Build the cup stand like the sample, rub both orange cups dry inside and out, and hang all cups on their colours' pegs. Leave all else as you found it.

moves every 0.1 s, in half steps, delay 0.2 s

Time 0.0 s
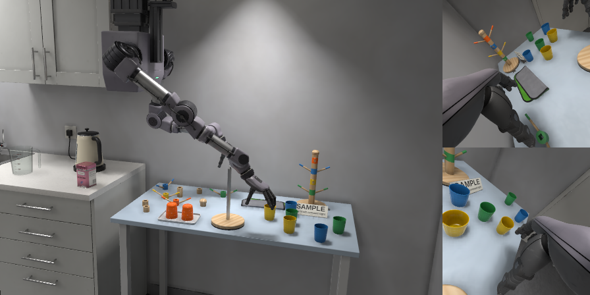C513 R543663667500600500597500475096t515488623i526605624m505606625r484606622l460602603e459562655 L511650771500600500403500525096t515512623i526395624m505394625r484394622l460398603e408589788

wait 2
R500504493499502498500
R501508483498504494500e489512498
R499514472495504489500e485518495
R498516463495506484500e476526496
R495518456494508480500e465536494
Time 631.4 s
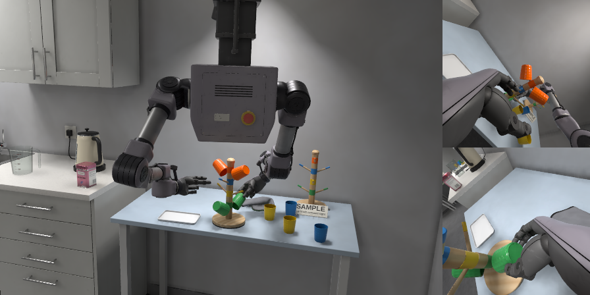C513 R525670709446553435452544576043t515517624i523575625m505575625r488543555l472540551e557614644 L482633650597503523523479405071t515496625i524410626m505410625r489459566l473462559e427592544

Rt500499500i500501500m500501500
Ri500501500m500501500
Rt500495500i501505500m500506500r500500501
Rt500493500i501508500m500509500r500498505l500499504
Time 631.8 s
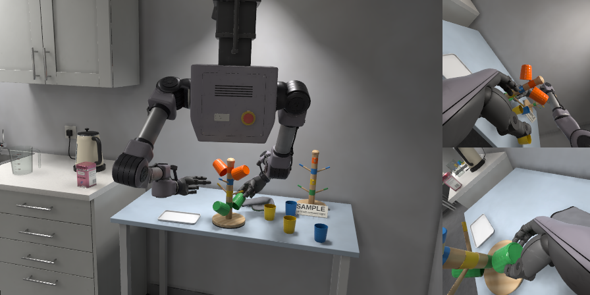C513 R525670709446553435452544576046t515515625i523576625m505576625r488543555l472540551e557614644 L482633650597503523523479405071t515496625i524410626m505410625r489459566l473462559e427592544

Rt500490500i501511500m500511500r500498507l500499505
Rt500490500i501511500m500510500r500498508l500499506
Rl500499505
Rt500497500r500499504l500499504
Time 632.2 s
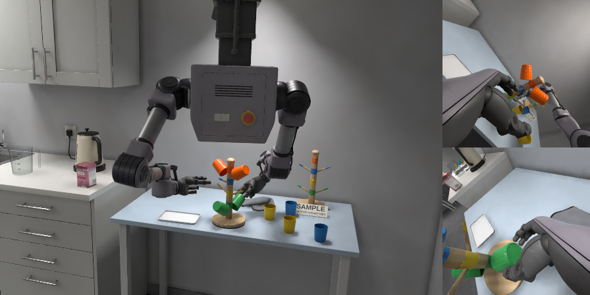C513 R525670709446553435452544576064t515507625i524586625m505586626r489541561l473539554e557614644 L482633650597503523523479405071t515496625i524410626m505410625r489459566l473462559e427592544

hold
hold
R504496507 L496502517499504496500
R513488516 L493504548498512489500
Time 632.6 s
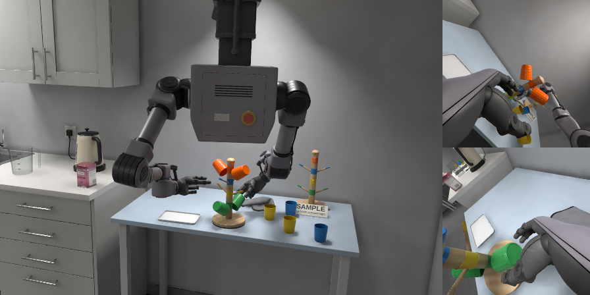C513 R525670709446553435452544576074t515502625i525591625m505591625r489540566l473538559e557614644 L482633650597503523523479405071t515496625i524410626m505410625r489459566l473462559e427592544

R524482525503502498500 L487504583497520485500
R534480526508506495500 L483502606495526482500
R544486517514512489500 L481496622492528481500
R552490507519516485500 L480486627491526482500
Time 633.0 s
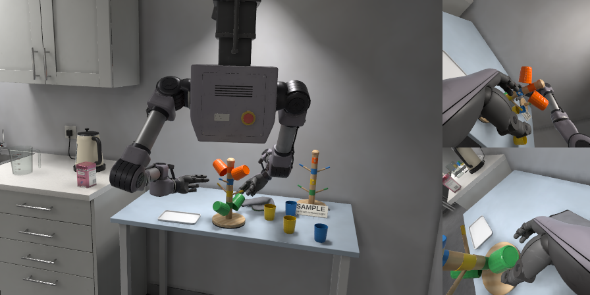C513 R529667713445556438454543578074t515502625i525591625m505591625r489540566l473538559e560613646 L480634664599493510508475403071t515496625i524410626m505410625r489459566l473462559e420604560

R564494492527520480500 L482478631489526483500
R573496481532524477500 L489470629489526486500
R577498469536524474500 L496464626488528489500
R583500463540522474500 L504458627486530490500
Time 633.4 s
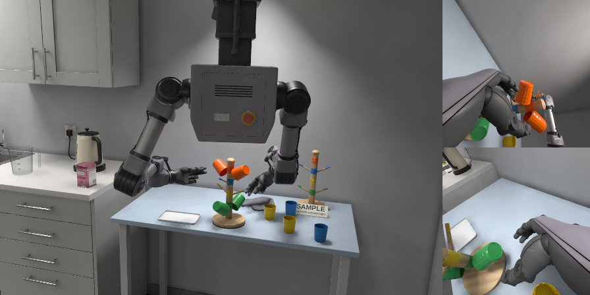C513 R542666714447573457471532590074t515502625i525591625m505591625r489540566l473538559e564619632 L477629690598481491486469406071t515496625i524410626m505410625r489459566l473462559e418616591

R576504460540520477500 L516452623483532492500
R568510458535516480500 L530446619481534493500
R553512463527510483500 L539444608482536495500
R534510475518506488500 L543448589483534496500
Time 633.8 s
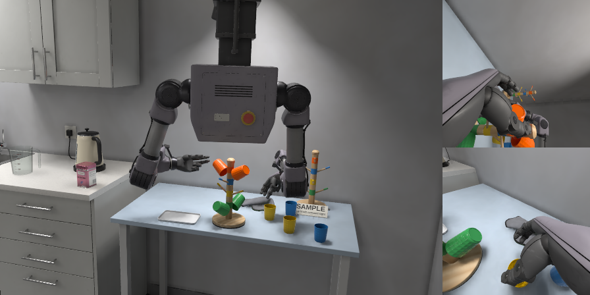C513 R558667707457589487489509599074t515502625i525591625m505591625r489540566l473538559e571623609 L479619715592472472462460417071t515496625i524410626m505410625r489459566l473462559e426618625

R519508485512502492500 L538458566487530499500
R509506492 L529470541492522498500
R502504496502500499500 L519484521494512499500
L511492510
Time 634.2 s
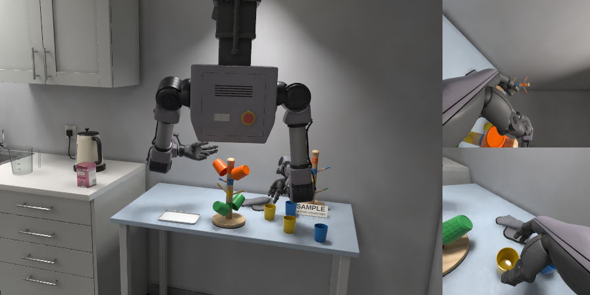C513 R564669704463593497492500600074t515502625i525591625m505591625r489540566l473538559e574623601 L486610729583466456444454431071t515496625i524410626m505410625r489459566l473462559e436610650

hold
hold
hold
hold
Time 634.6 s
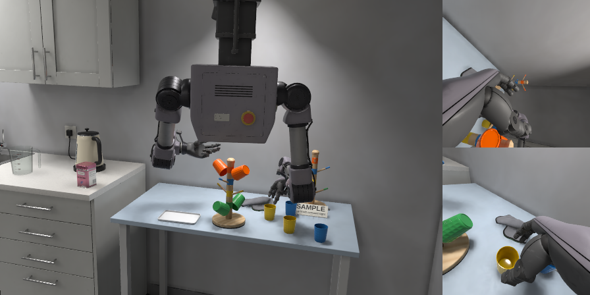C513 R563669703463593497492500600074t515502625i525591625m505591625r489540566l473538559e574623600 L488609730582465455443453433071t515496625i524410626m505410625r489459566l473462559e437609652

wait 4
R497516502t500503500i500497500m500497500 L502500499
R493536504i500498500m500498500
R491548504t500508500i500496500m500496499r500501498l500500499
R489546502t500501500i500499500m500499500r500501500l500500501
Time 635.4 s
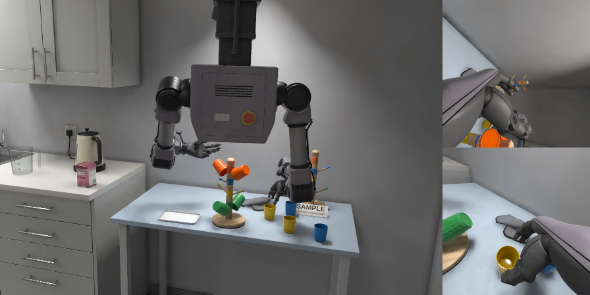C513 R563672704463593497492500600070t515504625i524589625m505589625r489540566l473538559e572623601 L488609730582465455443453433071t515496625i524410626m505410625r489459566l473462559e437609652

R493536500t500503500i500497500m500498500l500499500
R494524499t500497500i500501500m500501500l500500501
R497510499
Rt500498500i500501500m500501500
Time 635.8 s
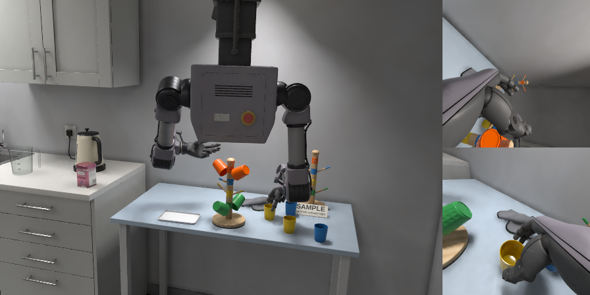C513 R561680704463593497492500600065t515507625i524587625m505587625r489541566l473537559e570623602 L488609730582465455443453433071t515496625i524410626m505410625r489459566l473462559e437609652

hold
R500500500
Ri500498500m500498500
R500502500t500504500i500495500m500495500
R500504500
R500504500i500495500m500495500
R500504500t500503500i500495500m500495500
